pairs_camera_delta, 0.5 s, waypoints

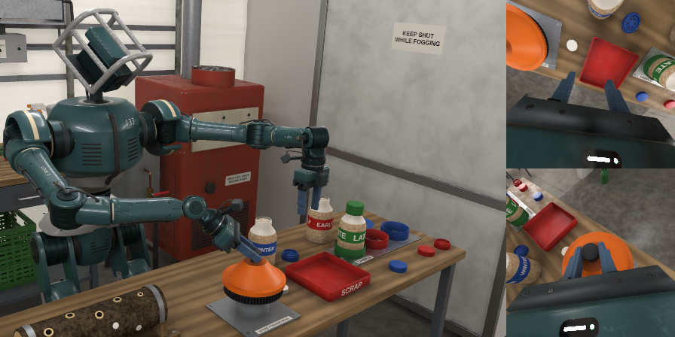R 7 226 1392, 76 61 21, 3 29 -96, 28. L 159 114 1532, -7 96 28, 67 -17 73, 55. Base. Camera 797, 6 -95 -30

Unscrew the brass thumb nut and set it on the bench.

R: position x=-12 y=-59 z=-37 rotation rx=-0.4 ry=+0.1 rz=+0.0 grip=-28 | L: position x=-3 y=+1 z=-2 rotation rx=-0.1 ry=-0.1 rz=-0.3 | base forward=+0 left=+0 turn_left=+0.0
